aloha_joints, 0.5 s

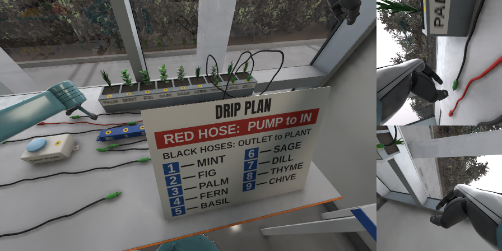R joints 137 39 -110 64 61 -79 7, 682 -454 343, 0 -71 -71, 100 0 0, 10, tips 15 29 124, 15 64 125, 7 44 75. L joints 76 58 -69 93 18 -82 30, 612 495 49, -6 71 -70, -99 -12 -3, 10, tips 15 -29 124, 15 -64 126, 7 -44 74. Torso joints 193. Base. Head 0 50. Camera 196 0 441, 64 0 -77, 0 -100 0
[1.319, 1.011, -1.207, 1.624, 0.317, -1.430, 0.528, 0.11, 0.015, -0.029, 0.124, 0.015, -0.064, 0.126, 0.007, -0.044, 0.074, 2.388, 0.681, -1.916, 1.124, 1.073, -1.374, 0.122, 0.10, 0.015, 0.029, 0.124, 0.015, 0.064, 0.125, 0.007, 0.044, 0.075, 0.193, 0.000, 0.000, 0.000, 0.000, 0.871]

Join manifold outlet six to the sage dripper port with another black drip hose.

[1.271, 0.968, -1.217, 1.571, 0.269, -1.433, 0.597, 0.11, 0.014, -0.028, 0.124, 0.015, -0.064, 0.126, 0.007, -0.044, 0.073, 2.387, 0.684, -1.916, 1.128, 1.073, -1.374, 0.124, 0.10, 0.015, 0.029, 0.124, 0.015, 0.064, 0.125, 0.007, 0.044, 0.074, 0.193, 0.000, 0.000, 0.000, 0.000, 0.871]
